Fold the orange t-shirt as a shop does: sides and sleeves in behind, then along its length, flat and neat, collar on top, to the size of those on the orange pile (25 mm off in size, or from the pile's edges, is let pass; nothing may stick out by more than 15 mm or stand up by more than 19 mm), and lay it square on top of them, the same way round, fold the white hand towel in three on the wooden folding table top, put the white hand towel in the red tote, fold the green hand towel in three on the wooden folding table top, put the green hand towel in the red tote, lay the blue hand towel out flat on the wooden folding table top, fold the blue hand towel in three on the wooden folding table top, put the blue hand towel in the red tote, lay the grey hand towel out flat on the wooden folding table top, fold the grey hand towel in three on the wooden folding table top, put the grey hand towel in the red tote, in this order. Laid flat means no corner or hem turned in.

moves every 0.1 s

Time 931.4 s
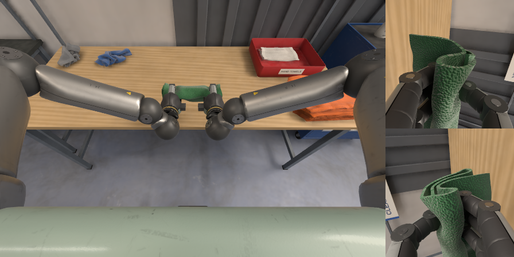C558 R520618370500528596500596472006t500488645i523502646m500511647r477503646e594554315 L481618371500528596500404528006t500512646i523498646m500489647r477497647e407553316 E500557

B512484500
B516479499
B519474499
B522471499
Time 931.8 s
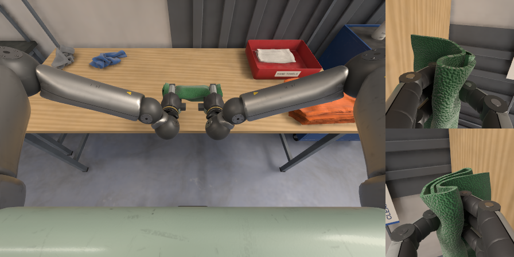C558 R520618370500529596500596471006t500488645i523502646m500511647r477503646e593553315 L481618371500528596500404528006t500512646i523498646m500489647r477497647e407553316 E500557

B526466499
B529462499
B532458499
B535455499
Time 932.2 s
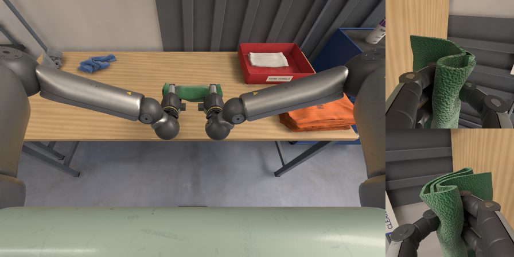C558 R520618370500528596500596472006t500488645i523502646m500511647r477503646e594554315 L481618371500528596500404528006t500512646i523498646m500489647r477497647e408553316 E500557

B537452499
B539449498
B541447498
B543445499
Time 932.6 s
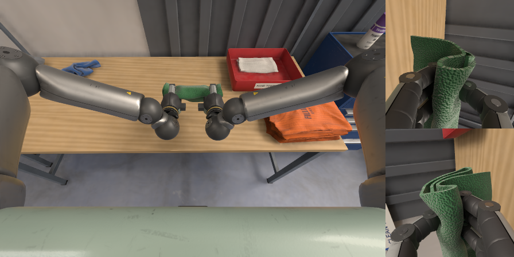C558 R520618370500528596500596472006t500488645i523502646m500511647r477503646e596553317 L480618371500528596500404528006t500512646i523498646m500489647r477497647e410553318 E500557

B543444499
B543443498
B544442498
B545442499
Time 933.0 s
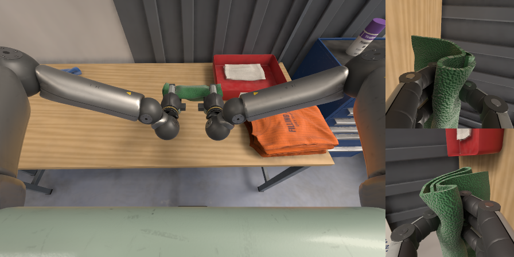C558 R520618370500528596500596472006t500488645i523502646m500511647r477503646e593553315 L480618371500528596500404528006t500512646i523498646m500489647r477497647e407553316 E500557

B544442499
B543444498
B542445498
B542446498
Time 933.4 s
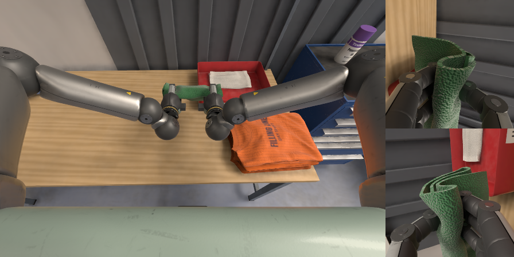C558 R520618370500528596500596472006t500488645i523502646m500511647r477503646e593553315 L480618371500528596500404528006t500512646i523498646m500489647r477497647e407553316 E500557

B539449499
B537451499
B535454499
B532458499
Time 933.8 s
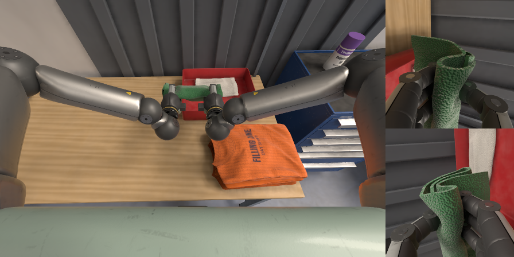C558 R520618369500529596500596471006t500488645i523502646m500511647r477503646e593553314 L480618371500528596501404528006t500512646i523498646m500489647r477497647e406553315 E500557

B529462499
B527465499
B524470499
B520474499
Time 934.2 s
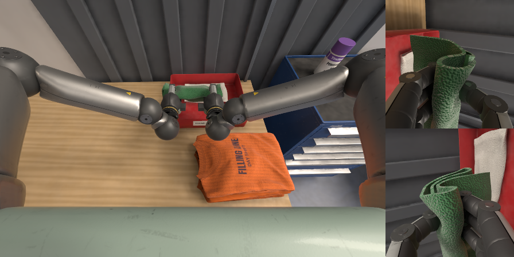C558 R520618369500529596499596471006t500488645i523502646m500511647r477503646e593553314 L480618371500528596501404528006t500512646i523498646m500489647r477497647e406553315 E500557

B516479499
B512484500
B508489500
B505494500
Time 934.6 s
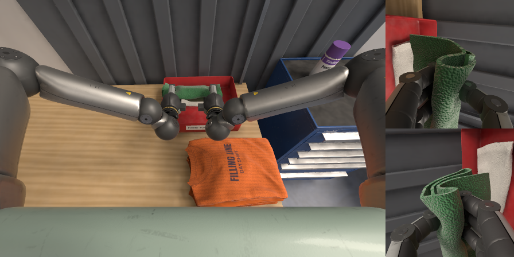C558 R519618369500529596499596471006t500488645i523502646m500511647r477503646e593553314 L480618371500529596501404529006t500512646i523498646m500489647r477497647e406553315 E500557

hold
hold
hold
hold
